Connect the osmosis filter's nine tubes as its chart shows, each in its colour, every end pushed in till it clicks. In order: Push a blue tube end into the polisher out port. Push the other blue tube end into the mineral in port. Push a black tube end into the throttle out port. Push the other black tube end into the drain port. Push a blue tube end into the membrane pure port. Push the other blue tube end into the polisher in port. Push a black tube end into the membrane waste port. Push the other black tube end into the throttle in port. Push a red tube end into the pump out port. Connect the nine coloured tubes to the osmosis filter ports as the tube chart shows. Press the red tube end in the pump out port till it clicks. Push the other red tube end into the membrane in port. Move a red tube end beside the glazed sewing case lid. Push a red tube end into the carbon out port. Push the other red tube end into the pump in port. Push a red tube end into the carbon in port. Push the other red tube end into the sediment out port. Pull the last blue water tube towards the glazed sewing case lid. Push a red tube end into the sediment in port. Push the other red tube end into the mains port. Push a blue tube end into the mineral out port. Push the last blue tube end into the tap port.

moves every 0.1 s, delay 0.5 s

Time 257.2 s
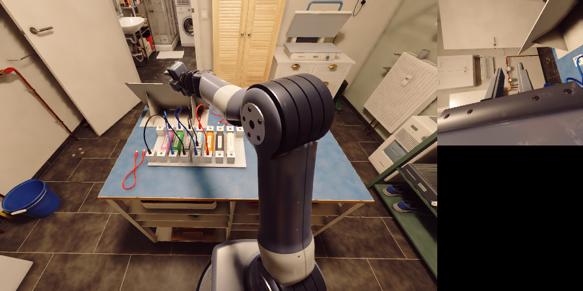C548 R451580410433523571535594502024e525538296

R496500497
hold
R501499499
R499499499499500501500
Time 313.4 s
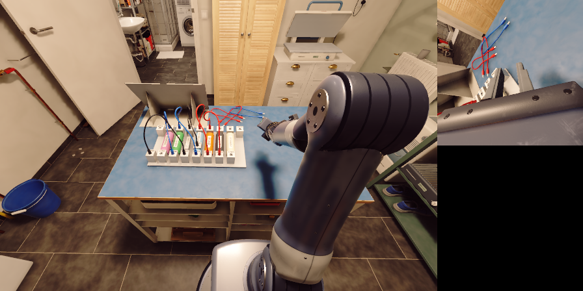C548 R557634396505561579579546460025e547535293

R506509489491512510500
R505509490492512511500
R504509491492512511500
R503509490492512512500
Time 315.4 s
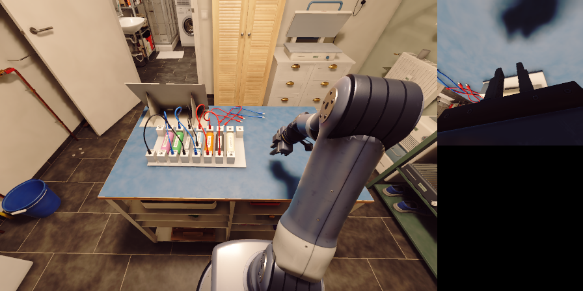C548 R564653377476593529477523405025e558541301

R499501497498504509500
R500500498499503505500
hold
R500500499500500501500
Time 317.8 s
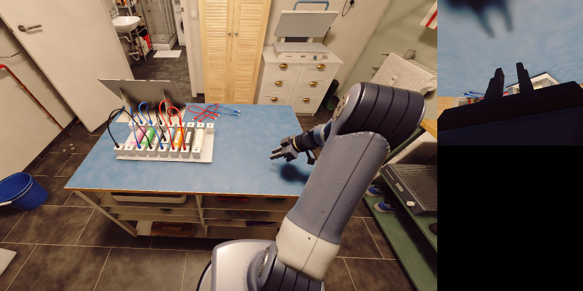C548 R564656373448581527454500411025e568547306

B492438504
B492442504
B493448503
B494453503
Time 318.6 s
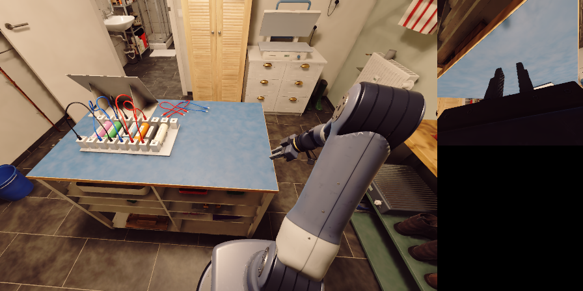C548 R564656373448581527454500411025e567547306

B498491501
B500496502
B500496506
B500491512
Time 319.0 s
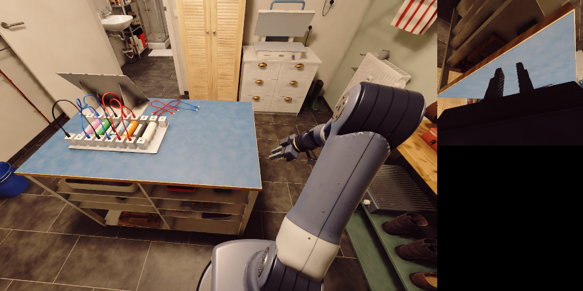C548 R564656373448581527454500411025e567547306

B500486520
B501481528
B501477534
B501472540
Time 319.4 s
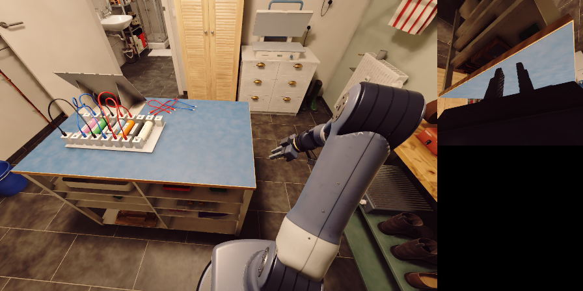C548 R564656374448581527454500411025e568547306

B501467547
B502463553
B502460559
B503456564
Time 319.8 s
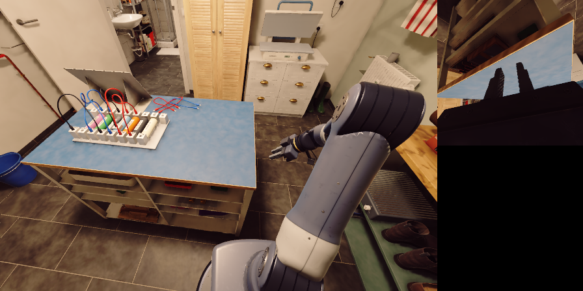C548 R564656373448581527454500411025e568547306

B503453568
B503450573
B503449575
B504446579
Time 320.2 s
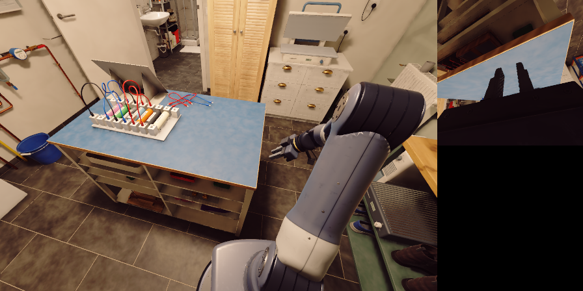C548 R564656373448581527454500411025e568547306

B504444581
B504443582
B505444582
B505444583
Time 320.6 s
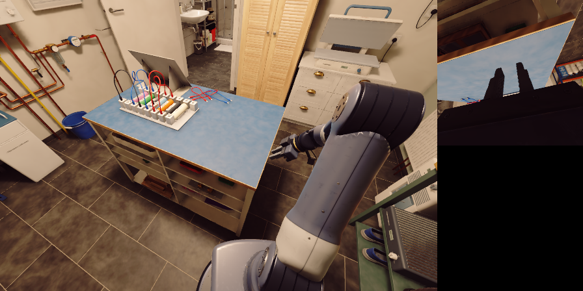C548 R564656373448581527454500411025e568547306

R499500500 B504443583
B504444581
B504445580
B504446579
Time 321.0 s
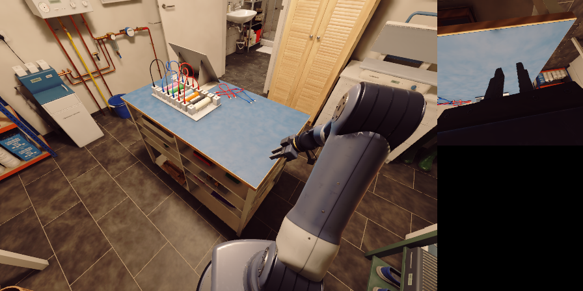C548 R564656374448581527454500411025e568547306

B504447577
B503450573
B503454567
B503457563
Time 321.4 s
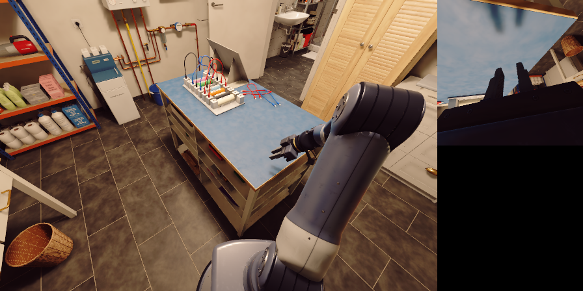C548 R564656374448581527454500411025e568547306

B502460558
B501463554
B501468547
B501472541
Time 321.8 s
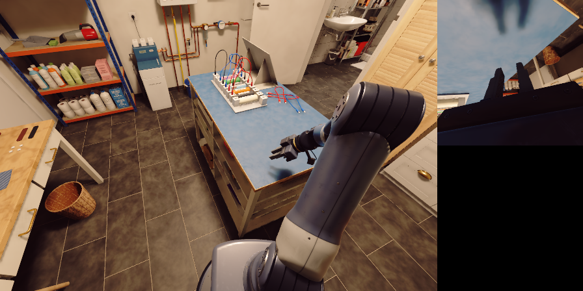C548 R564656373448581527454500411025e567547306

B501476534
B501481527
B500486521
B500491513
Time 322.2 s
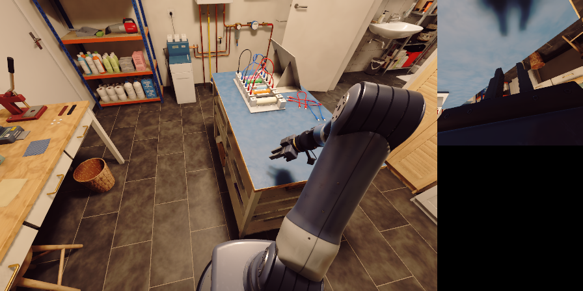C548 R564656373448581527454500411025e567547306

B500496506
B500497502
B500493501
B500487502
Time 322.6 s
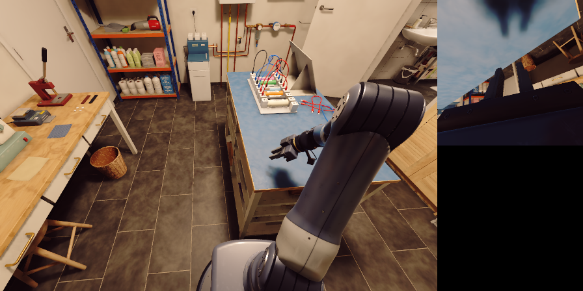C548 R564656373448581527454500411025e567547306

B500480503
B500474504
B500469505
B500464506
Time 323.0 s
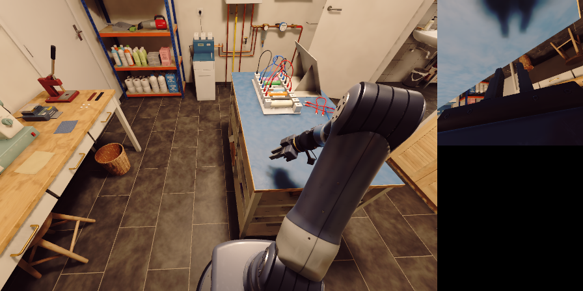C548 R564656373448581527454500411025e568546306

B500459506
B500454507
B500449508
B500445509
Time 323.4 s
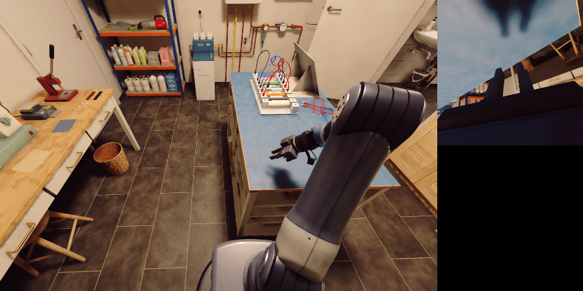C548 R564656373448581527454500411025e568546306

B500441510
B500438511
B500434511
B500432511
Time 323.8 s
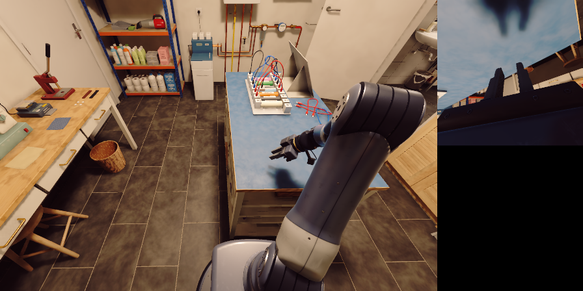C548 R564656373448581527454500411025e568546306

B501430511
B501428512
B500428512
B500427512
